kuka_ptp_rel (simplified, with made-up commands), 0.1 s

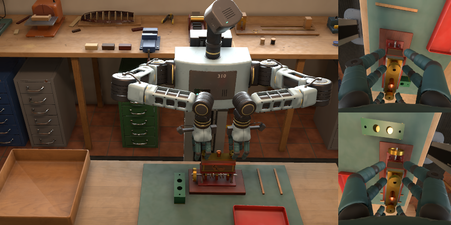R joints 108 29 -96 106 -74 88 69, 416 -56 1038, 1 0 -100, -99 -13 -1, 32, tips 19 -24 131, 19 24 131, -19 24 131, -19 -24 131. L joints 105 35 -92 110 -77 91 83, 411 84 1039, 0 0 -100, 99 13 0, 33, tips 19 25 131, 19 -24 131, -19 -24 131, -19 24 131. Torso joints 697. Base. Camera 1526 -147 2026, -81 -2 -59, -2 100 0

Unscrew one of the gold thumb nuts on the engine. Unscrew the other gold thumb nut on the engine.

R: PTP_REL {A1 1.23, A2 -0.22, A3 -1.04, A4 0.43, A5 1.25, A6 -0.84, A7 12.87}
R: GRIP(30.0)
L: PTP_REL {A1 -0.60, A2 -0.34, A3 0.67, A4 -0.63, A5 -0.71, A6 0.33, A7 -12.86}
L: GRIP(31.0)
